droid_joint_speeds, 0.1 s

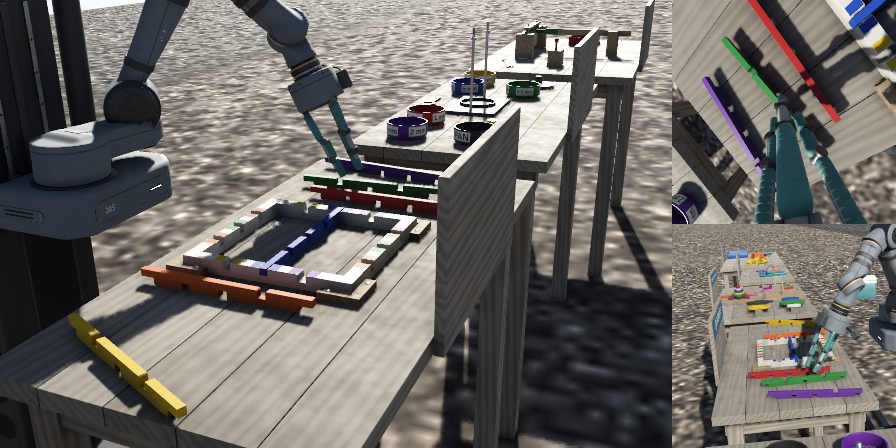R joints -81 42 18 116 -42 33 55, 460 355 56, 44 1 -90, 4 -100 0, 32. Torso joints 618. Base. Camera 1056 -982 492, -40 84 -36, 91 42 -2

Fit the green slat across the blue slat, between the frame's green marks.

[-0.13, 0.16, 0.19, 0.08, -0.21, -0.27, 0.36, 0.78, 0.000, 0.000, 0.000, 0.00]
